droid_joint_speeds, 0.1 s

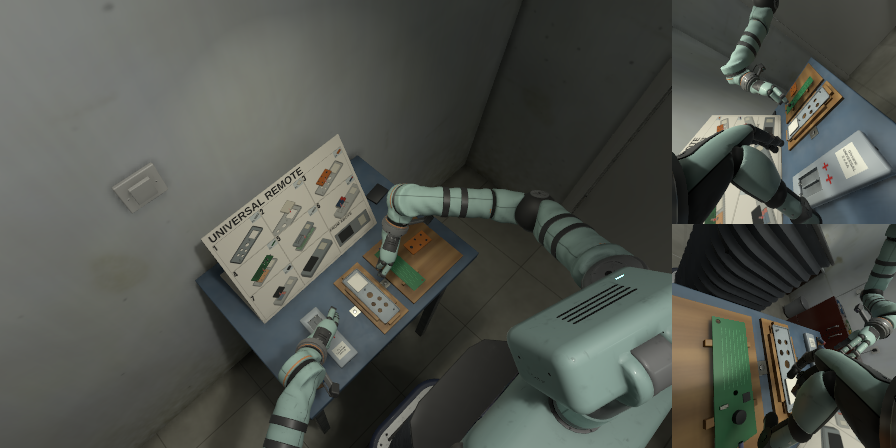R joints 48 41 -47 85 114 -87 -65, 477 -131 53, 25 6 -97, -53 84 -9, 32, tips 13 8 92, 13 70 92, 5 36 62. L joints 31 52 -45 117 66 -49 -5, 432 111 81, 29 -10 -95, -31 93 -19, 81, tips 13 10 103, 18 -89 104, 3 -89 105. Torso joints 271. Base. Camera 165 281 1126, 38 -32 -86, -68 -73 -3

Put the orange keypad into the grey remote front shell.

[0.21, 0.14, -0.20, -0.29, 0.59, -0.94, -0.76, 0.60, 0.000, 0.000, 0.000, 0.000, 0.000, 0.000, 0.000, 0.000, 0.000, 0.00, 0.00, 0.00, 0.00, 0.00, 0.00, 0.00, 0.00, 0.000, 0.000, 0.000, 0.000, 0.000, 0.000, 0.000, 0.000, 0.000, 0.000, 0.000, 0.000, 0.00]
